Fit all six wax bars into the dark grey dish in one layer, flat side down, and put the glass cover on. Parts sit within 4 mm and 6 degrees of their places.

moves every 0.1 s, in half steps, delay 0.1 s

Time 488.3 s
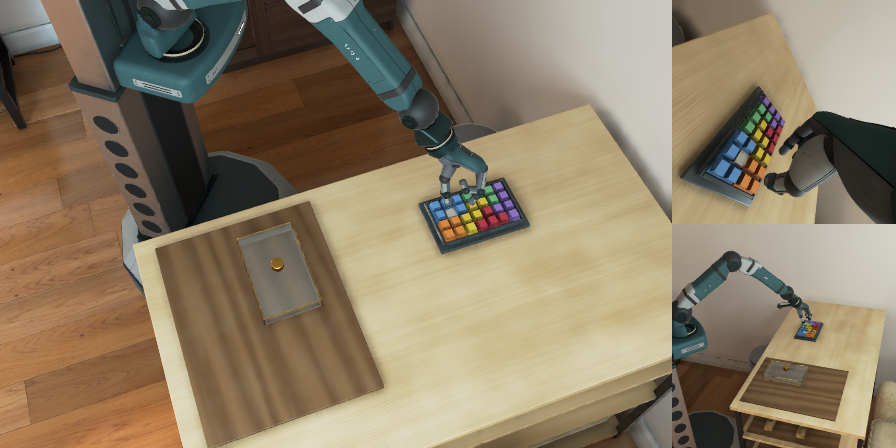C559 R556818460491591460599511503020t515522624i516571625m506544574e473709510

R381500449530564489500
R383500451528566487500
R385500453526566485500
R385500455522566484500
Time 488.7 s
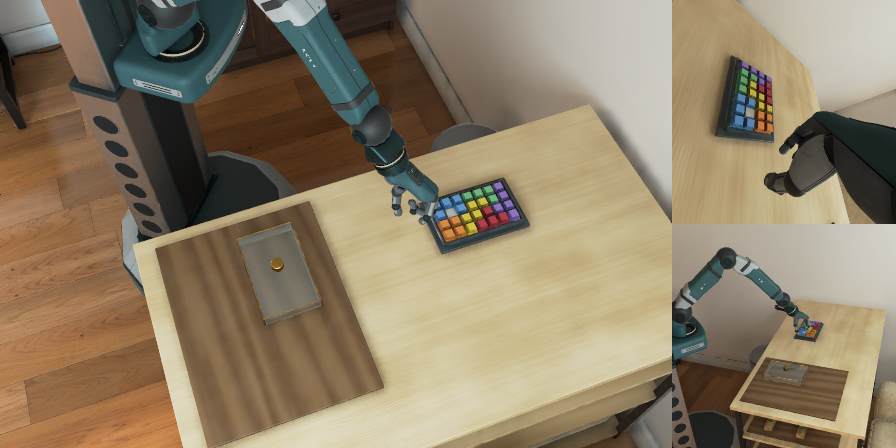C559 R531818451486598488591507458021t515522624i516572625m506544575e462701505

R385500455520566480500
R385500455517566478500
R383502457513566476500
R379502459509566474500
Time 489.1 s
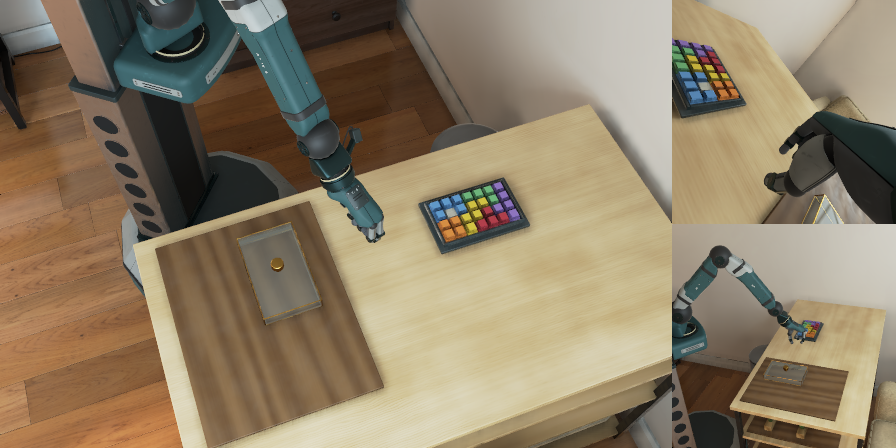C559 R507818443501600507561505421021t515522624i516572625m506544575e450695502

R375502459507566472500
R375502459503564472500
R383504463499558472500
R397506468497548476500
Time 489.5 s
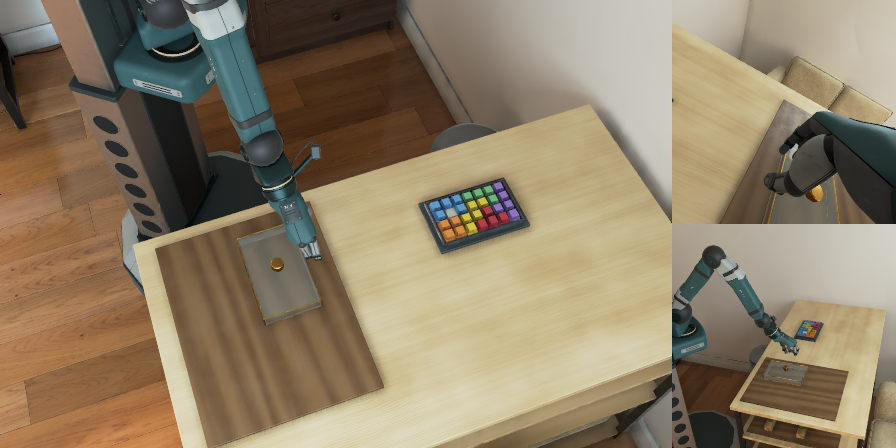C559 R483818435526596506517502401021t515522624i516572625m506544575e439692499

R423514476498534484500
R452522485498520490500
R474516491498510496500
R488506496
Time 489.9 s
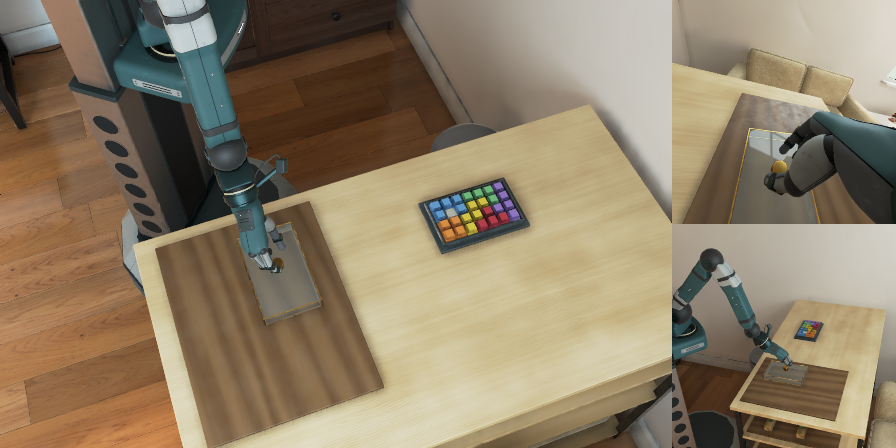C559 R468820430539592496490500400021t515522624i516572625m506544575e433693495

hold
hold
hold
hold
R502508500
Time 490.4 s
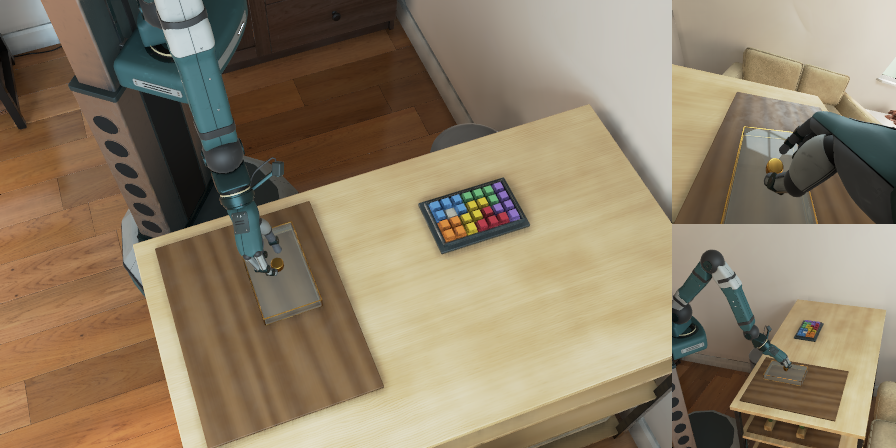C559 R466821430540592495489500401021t515522624i516572625m506544575e433694494

R502516500
R502520500
R502520500
R500516500
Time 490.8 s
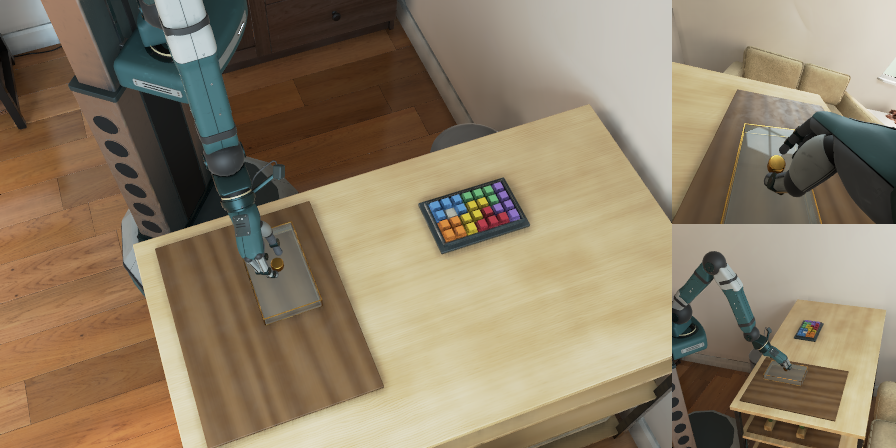C559 R467824430540592495489500401021t515522624i516572625m506544575e434696492

R500510500
R500504500
hold
hold
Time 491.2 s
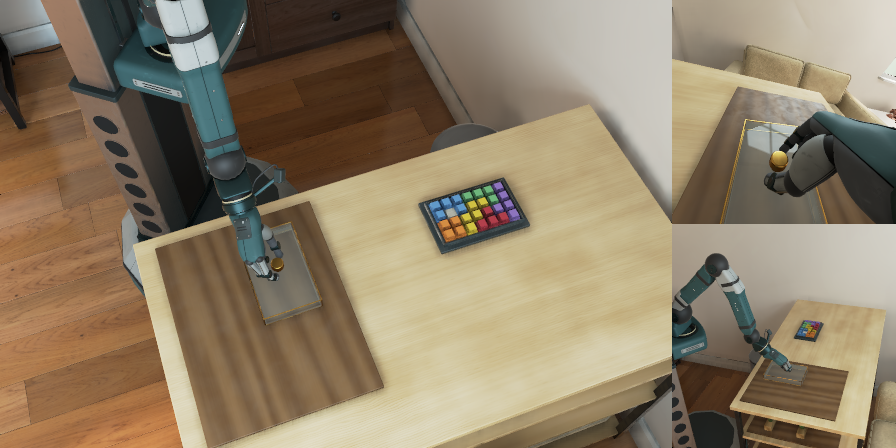C559 R467827430540592495489500401021t515522624i516572625m506544575e434697490

Rt500505500i500497501
hold
Ri500496500
Rt500504500i500494500
Rt500504500i500494500
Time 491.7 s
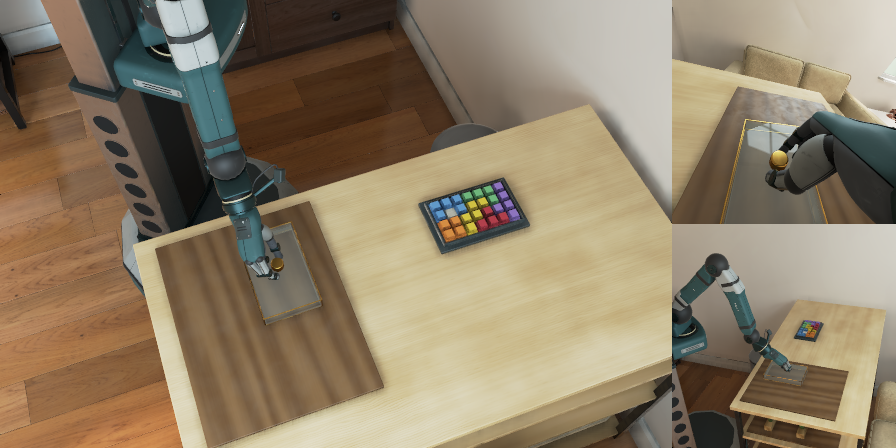C559 R467827430540592495489500401015t516527624i516569626m506544575e434697490

Rt499504500
Rt500502499i500497499
Rt501508497i501491497m500500498
Rt501514496i502486495m500500497
Rt501516495i502485495
Rt501515496m500500497
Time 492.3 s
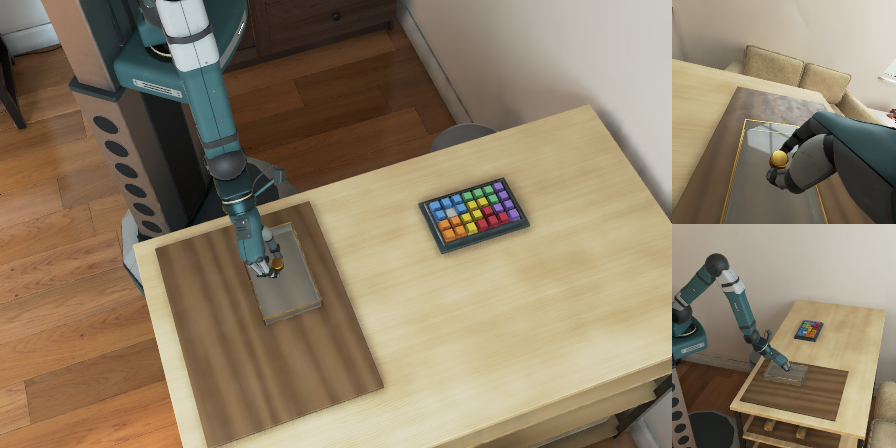C559 R467827430540592495489500401010t516529624i516564625m506544573e434697490

Rm500500497
Rm500500497
Rm500500497
hold
Rm500500497
R500492500
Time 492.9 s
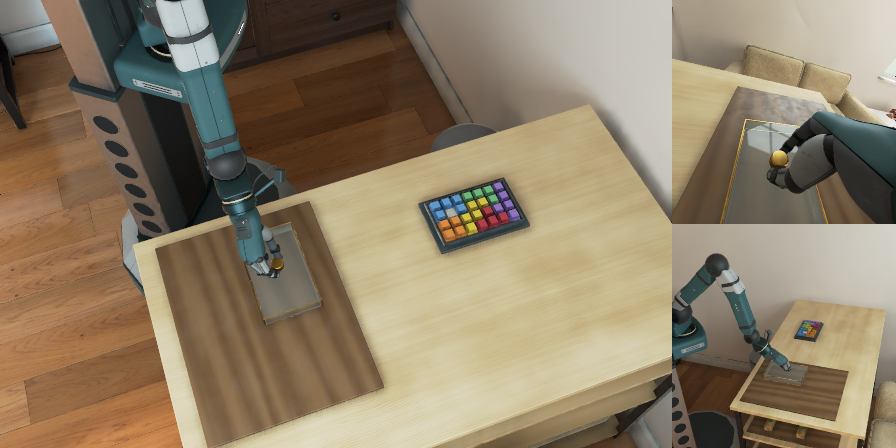C559 R467827430540592495489500401010t516529624i516564625m506544568e434697490

R500486500m500500497
R500488498500498502500
R500492498500494506500m500500497
R500494494500488512500
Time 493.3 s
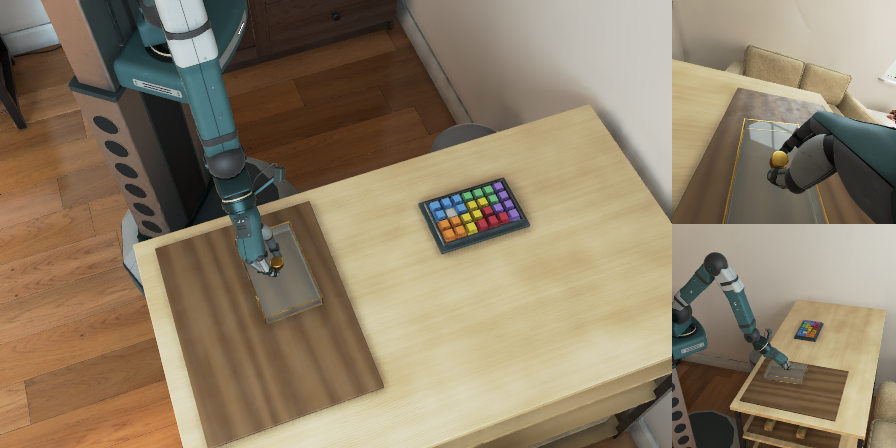C559 R467825430538592496490500401010t515529624i516564625m506544565e434696491

R500494490500480518500
R500496486501474524500
R502496482499466528500
R502496482497464530500
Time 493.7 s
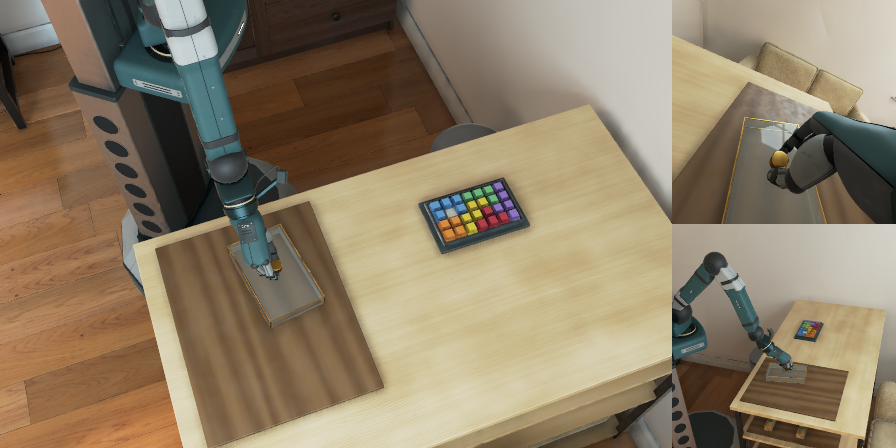C559 R466825427524597501506500400010t515529624i516564625m506544563e434696492

R500496484495462530500
R500496486493462528500
R500496484491462526500
R500498484489462526500
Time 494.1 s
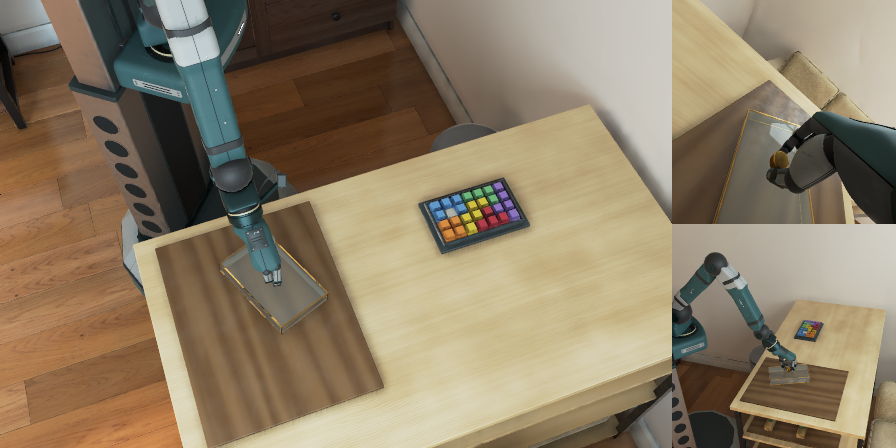C559 R465825424502600500534500406010t516529624i516564625m506544563e434696491

R500498486487462524500
R500498488485464524500
R500498488483464524500
R498498488481464524500
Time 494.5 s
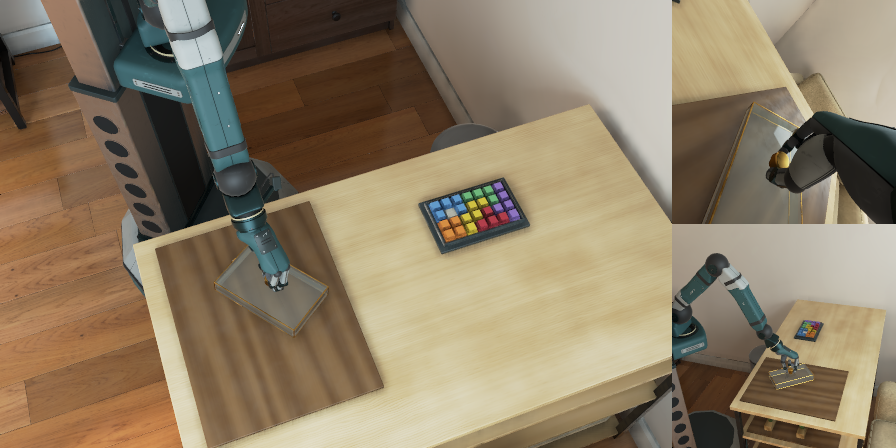C559 R464825420485598488560499420010t517529624i516564625m506544563e435697490

R498500490481466522500
R498500492480470520500
R498500492480474516500
R498500494482480512500
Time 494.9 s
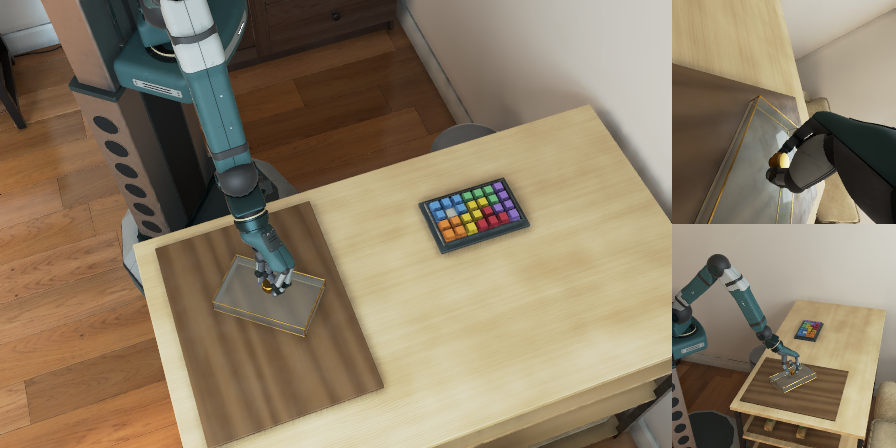C559 R464825417474591469577500437010t517529624i516564625m506544563e436698490

R498498498488486508500
R500486500494494504500
R502472500
R508454504500498500500
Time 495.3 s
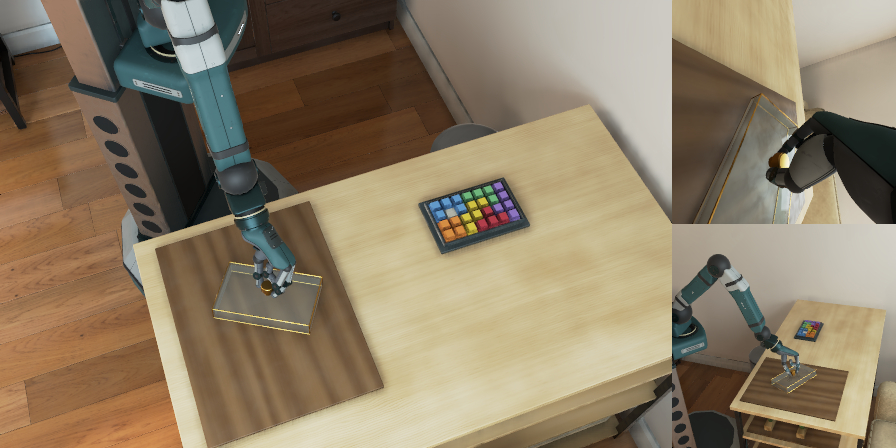C559 R464823416472587460582500443010t517529624i516564625m506544563e436698490

R518442512500496500500
R545446523502492500500
R569460534504488498500
R583476538504486498500
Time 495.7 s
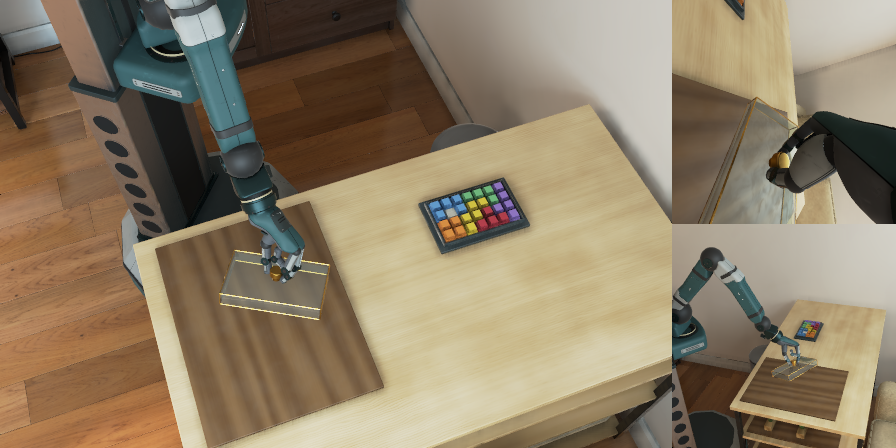C559 R470813420475588460585500447010t516529624i516564625m506544563e435692497

R587490542504484498500
R589496544504484498500
R591498544504484498500
R593498544504484498500
